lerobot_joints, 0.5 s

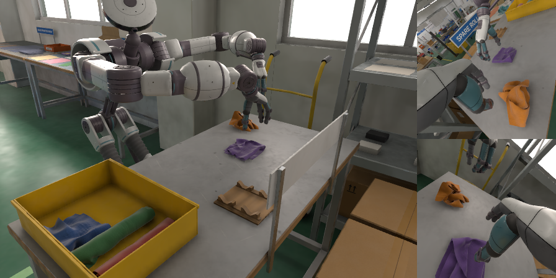R joints 124 21 -93 84 106 -54 -23, 770 139 969, -1 -1 -100, 16 99 -1, 103, tips 22 -2 154, 30 119 156, 6 124 155. L joints 147 82 -111 116 100 -57 -8, 637 378 1023, -1 0 -100, -77 64 0, 30, tips 22 -33 153, 30 -83 154, 6 -83 154. Torso joints 383. Base. Camera 1386 -961 1465, -56 71 -42, 78 62 1
{"right_j1.pos": 123.7, "right_j2.pos": 21.4, "right_j3.pos": -93.1, "right_j4.pos": 84.2, "right_j5.pos": 106.3, "right_j6.pos": -53.8, "right_j7.pos": -22.6, "right_grip.pos": 86, "right_thumb_x.pos": 22.0, "right_thumb_y.pos": -1.9, "right_thumb_z.pos": 153.6, "right_index_x.pos": 29.6, "right_index_y.pos": 119.1, "right_index_z.pos": 156.1, "right_middle_x.pos": 5.8, "right_middle_y.pos": 123.7, "right_middle_z.pos": 154.6, "left_j1.pos": 147.3, "left_j2.pos": 82.3, "left_j3.pos": -110.6, "left_j4.pos": 116.1, "left_j5.pos": 100.4, "left_j6.pos": -56.8, "left_j7.pos": -7.6, "left_grip.pos": 25, "left_thumb_x.pos": 21.7, "left_thumb_y.pos": -32.9, "left_thumb_z.pos": 153.0, "left_index_x.pos": 29.7, "left_index_y.pos": -83.4, "left_index_z.pos": 154.1, "left_middle_x.pos": 5.8, "left_middle_y.pos": -83.5, "left_middle_z.pos": 154.3, "t1.pos": 383.4, "forward.pos": 0.0, "left.pos": 0.0, "turn_left.pos": 0.0}

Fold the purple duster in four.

{"right_j1.pos": 126.2, "right_j2.pos": 24.9, "right_j3.pos": -97.7, "right_j4.pos": 89.8, "right_j5.pos": 98.8, "right_j6.pos": -48.2, "right_j7.pos": -6.1, "right_grip.pos": 56, "right_thumb_x.pos": 21.2, "right_thumb_y.pos": 18.0, "right_thumb_z.pos": 153.6, "right_index_x.pos": 29.5, "right_index_y.pos": 103.7, "right_index_z.pos": 154.9, "right_middle_x.pos": 5.8, "right_middle_y.pos": 102.7, "right_middle_z.pos": 154.6, "left_j1.pos": 147.1, "left_j2.pos": 82.3, "left_j3.pos": -110.7, "left_j4.pos": 116.1, "left_j5.pos": 100.3, "left_j6.pos": -56.7, "left_j7.pos": -7.6, "left_grip.pos": 25, "left_thumb_x.pos": 21.6, "left_thumb_y.pos": -32.5, "left_thumb_z.pos": 153.0, "left_index_x.pos": 29.7, "left_index_y.pos": -83.4, "left_index_z.pos": 154.1, "left_middle_x.pos": 5.9, "left_middle_y.pos": -84.2, "left_middle_z.pos": 154.5, "t1.pos": 384.6, "forward.pos": 0.1, "left.pos": 0.0, "turn_left.pos": 0.0}
